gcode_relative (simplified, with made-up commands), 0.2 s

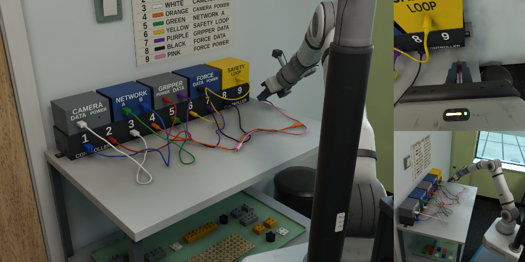R 766 -135 46, 68 27 -68, 38 -93 0, 10. Camera -541 491 574, 87 -26 -42, -29 -96 -2

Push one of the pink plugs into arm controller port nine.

G91 G1 X14.9 Y24.9 Z-4.3 A0.0 B0.0 C0.0 S0.0
